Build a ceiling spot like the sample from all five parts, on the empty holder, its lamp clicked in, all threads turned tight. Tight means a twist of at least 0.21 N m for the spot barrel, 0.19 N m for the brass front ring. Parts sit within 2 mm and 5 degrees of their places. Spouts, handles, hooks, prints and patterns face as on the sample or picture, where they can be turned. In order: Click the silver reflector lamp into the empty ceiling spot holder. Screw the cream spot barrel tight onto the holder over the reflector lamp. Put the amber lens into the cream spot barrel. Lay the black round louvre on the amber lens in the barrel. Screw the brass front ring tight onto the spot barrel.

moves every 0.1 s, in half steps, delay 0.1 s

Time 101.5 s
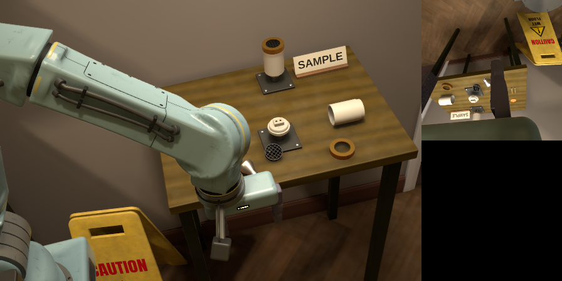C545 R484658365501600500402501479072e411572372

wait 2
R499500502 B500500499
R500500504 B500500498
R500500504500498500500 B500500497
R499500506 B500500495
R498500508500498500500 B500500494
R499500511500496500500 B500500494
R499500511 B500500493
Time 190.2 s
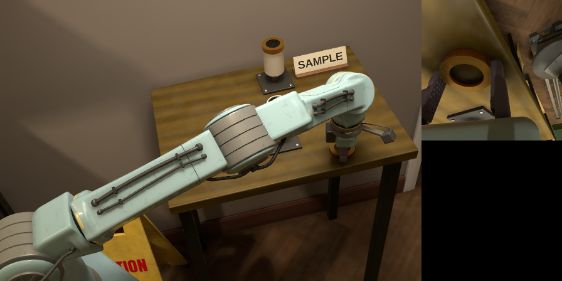C545 R546723454500600500490500401057e490646401

R500464500500498500500
R500452500500496500500
R494438503500496500500
R485428506500494500500
R471426511500490500500
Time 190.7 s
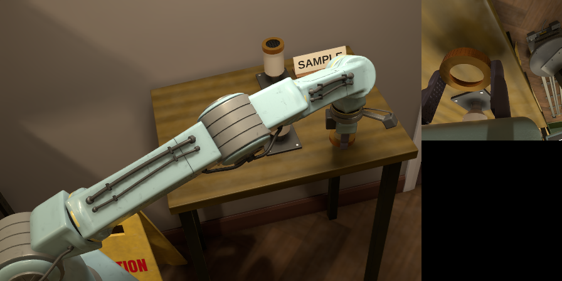C545 R545711454500600500493500400057e488639400

R461426517500488500500
R446432523500486500500
R435438526500486500500
R428440527499486502500e469442494
R425442529499486502500e468446496
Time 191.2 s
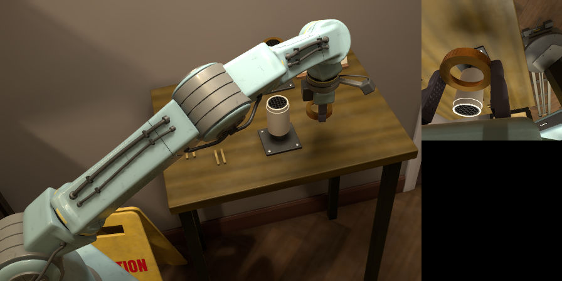C545 R531692460501600500505500400057e482623399

R427452528500486500500e469452499
R435464526500486500500
R448484519500488500500
R464502515500488500500
R476518510499490502500
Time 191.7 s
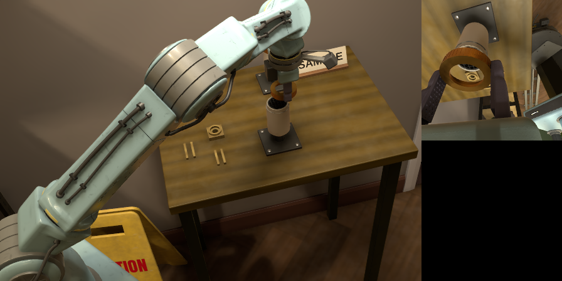C545 R514683466501600500518500402057e474611399

R487524507499492502500
R496524503502494501500
R500518500
R500510500500498500500
hold
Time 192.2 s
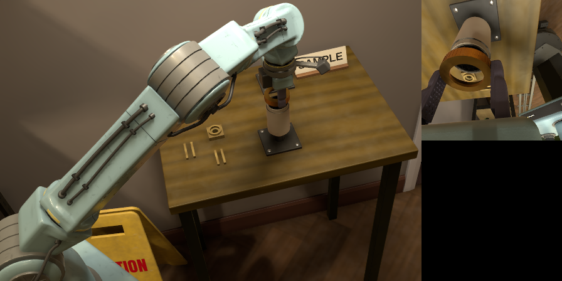C545 R512688467500600500523500403057e475612399

hold
hold
R500502500
R500504500
R500508500
R500512500
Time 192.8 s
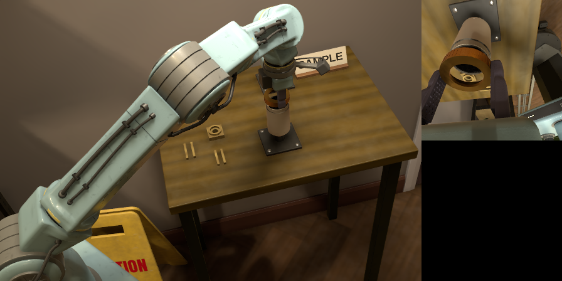C545 R512689468500600500524500403057e475613400

R500514500
R503514499
R503512499
R500512500
hold
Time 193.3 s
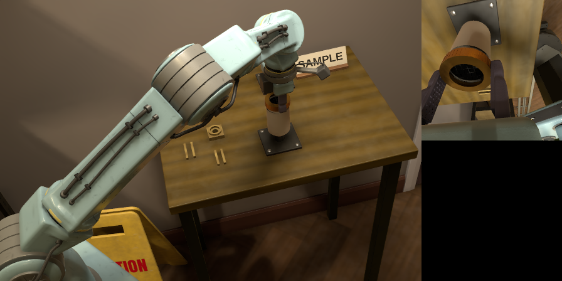C545 R512692468500600500524500403057e476614400

R500504500
R500504500
hold
hold
R494504499500522500500
R488504498500550500500
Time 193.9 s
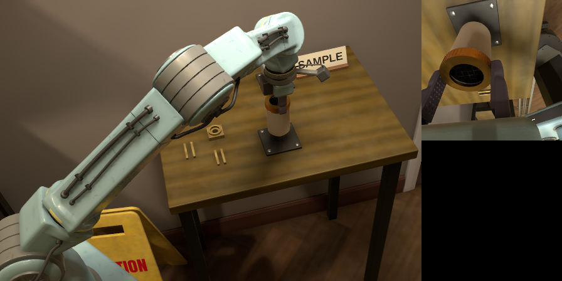C545 R512693468500600500522500402057e476614400

R479504500500576500500e470470522
R476504503500594500500e446458543
R476504507498602499500e448466544
R478502511498604499500
R482502515498602499500
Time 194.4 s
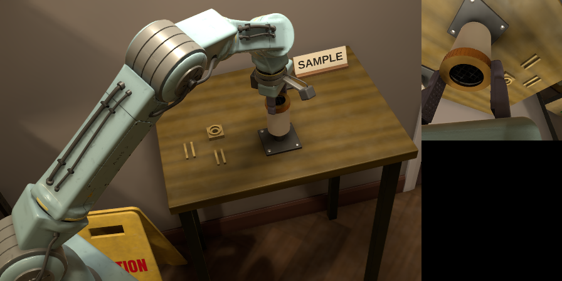C545 R506693469500600500446500416057e467607407

R485502519498602499500
R489502524498608499500
R494502524500608500500
R500502525501608498500
R506504526499610497500
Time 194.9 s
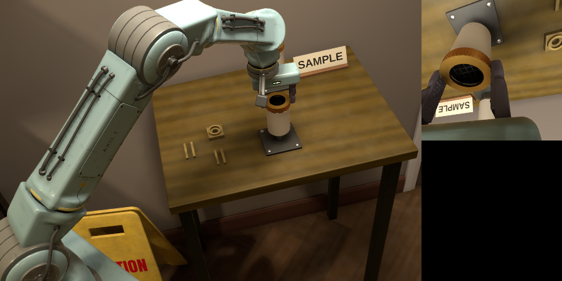C545 R503693474500600500400500498057e459605416

R512502525498610499500
R517502523499612497500
R522502519499610497500
R525502514499608497500
R527502508499608497500
